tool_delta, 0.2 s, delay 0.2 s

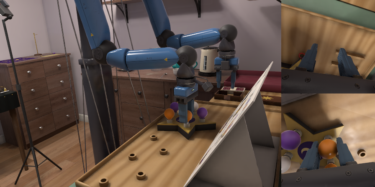R 146 342 805, -1 100 0, -61 0 -80, 39. L 358 288 1008, -1 100 0, 89 0 -46, 48. Base. Camera 417, -2 29 96, 100 7 0

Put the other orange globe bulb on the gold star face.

R500500503500500588496 B500500500
